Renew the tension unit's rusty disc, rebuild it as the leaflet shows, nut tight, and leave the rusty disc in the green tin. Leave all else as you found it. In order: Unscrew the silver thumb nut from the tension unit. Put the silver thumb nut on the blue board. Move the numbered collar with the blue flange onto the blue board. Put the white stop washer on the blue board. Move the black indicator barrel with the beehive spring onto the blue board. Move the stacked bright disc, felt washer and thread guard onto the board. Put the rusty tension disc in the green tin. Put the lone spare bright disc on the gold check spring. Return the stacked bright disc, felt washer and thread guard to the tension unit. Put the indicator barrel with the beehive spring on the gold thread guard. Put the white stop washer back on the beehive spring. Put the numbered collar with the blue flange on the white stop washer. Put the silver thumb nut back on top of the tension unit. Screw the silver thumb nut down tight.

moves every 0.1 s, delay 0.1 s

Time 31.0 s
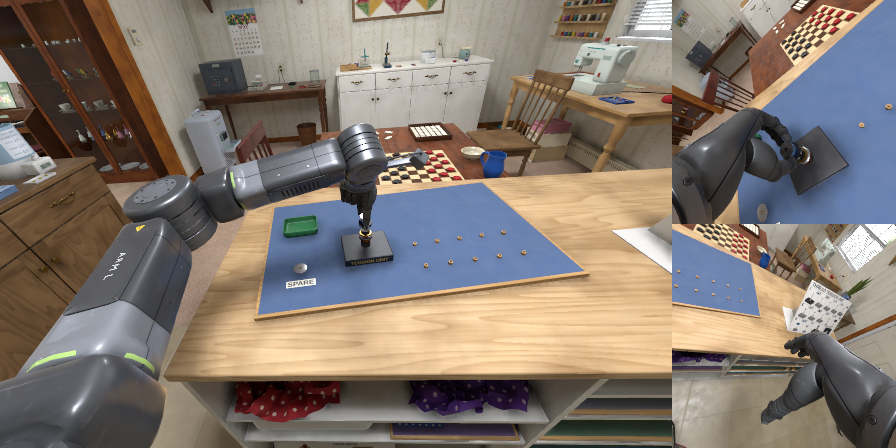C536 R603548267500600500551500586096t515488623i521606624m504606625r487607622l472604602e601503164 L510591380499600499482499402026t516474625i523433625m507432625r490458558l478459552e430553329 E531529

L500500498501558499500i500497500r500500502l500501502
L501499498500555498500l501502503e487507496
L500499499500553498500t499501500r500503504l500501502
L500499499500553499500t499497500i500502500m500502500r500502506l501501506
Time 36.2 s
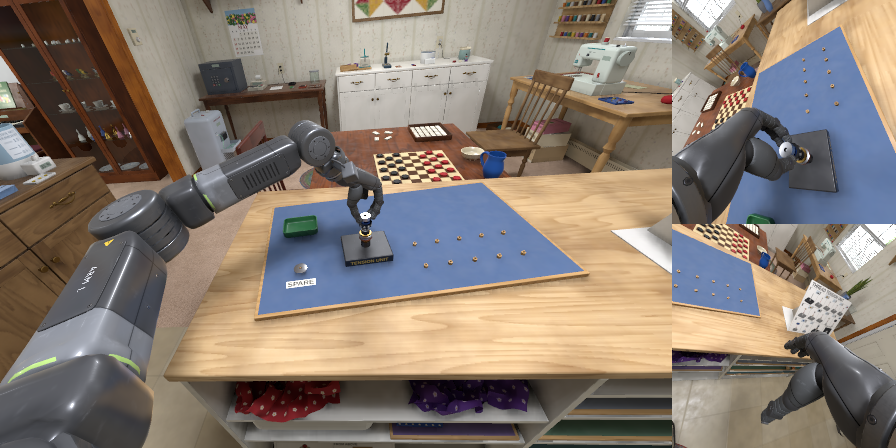C536 R603548267500600500551500586096t515488623i521606624m504606625r487607622l472604602e601504164 L510591379500600500422500437019t516469624i524437625m506435625r490458557l479459552e422555327 E531529

L501500499500448500500t500496499r500500501l500500501
L501500499500445500500t500494498m500504499
L500500499500441500500t500492498i500503500r500500499
L500500499501438500500t501491497i500504499m499505498l500499499
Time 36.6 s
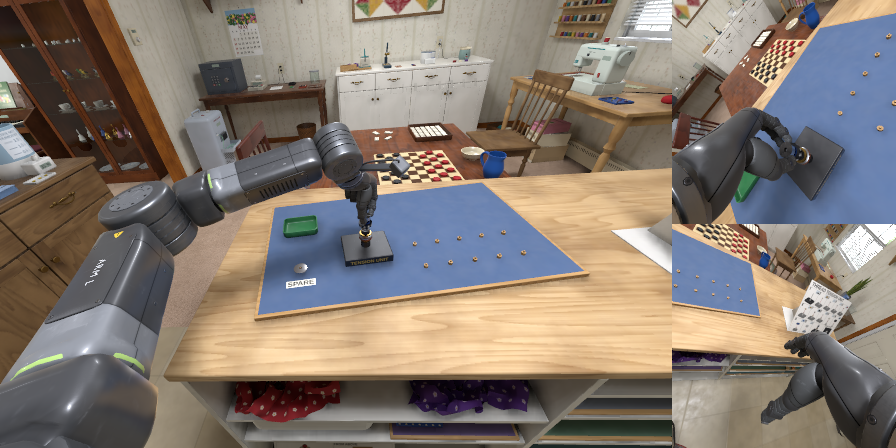C536 R603548267500600500551500586096t515488623i521606624m504606625r487607622l472604602e601503164 L511591380500600499484499401018t516469624i524436625m507435625r490458558l478459553e431553329 E531529

L500500499501439501500t501490497i499504499e555493508
L500500498500446501500i499503499r500499499
L500500498500458501500t500492498i499502499m500503499
L500500498500486500500t500497500i500501500m500501500r500500499
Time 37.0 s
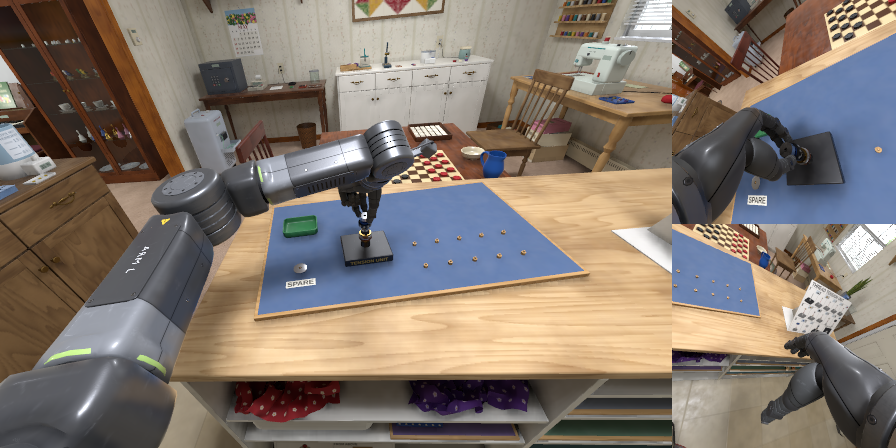C536 R603548267500600500551500586096t515488623i521606624m504606625r487607622l472604602e601503164 L510591380500600500553500415018t516469624i524437625m506436624r490457557l478458552e448551331 E531529

L499500498500515500500t500501500i501500500m500499500r500501500
L499500498500540500500i501499500m500499500e467500498
L499501498500554500500t499502500i500498500m500498500
L499500498500561500500t499502500i500497500m500497500
